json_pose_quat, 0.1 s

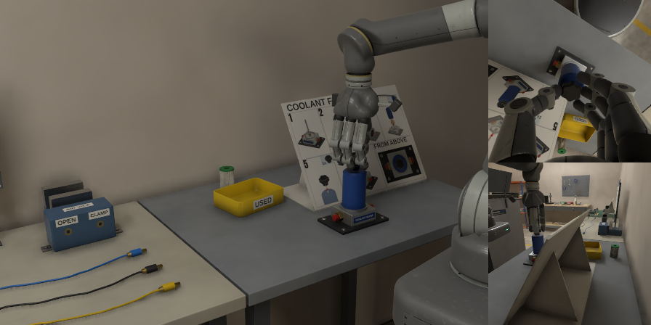R 512 -199 169, 0 0 -100, -25 97 0, 34, tips 0 -26 175, 30 20 176, 0 31 179, -30 19 176. Camera -318 885 607, 72 -62 -31, -66 -75 -3
{"arm": {"position": [0.512, -0.199, 0.169], "rotation": [0.001, -0.124, 0.992, 0.000], "gripper": 0.034, "thumb": [0.000, -0.026, 0.175], "index": [0.030, 0.020, 0.176], "middle": [0.000, 0.031, 0.179], "ring": [-0.030, 0.019, 0.176]}}

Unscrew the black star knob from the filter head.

{"arm": {"position": [0.515, -0.197, 0.169], "rotation": [0.001, -0.321, 0.947, -0.004], "gripper": 0.019, "thumb": [0.000, -0.015, 0.171], "middle": [0.000, 0.017, 0.176], "ring": [-0.030, 0.018, 0.176]}}
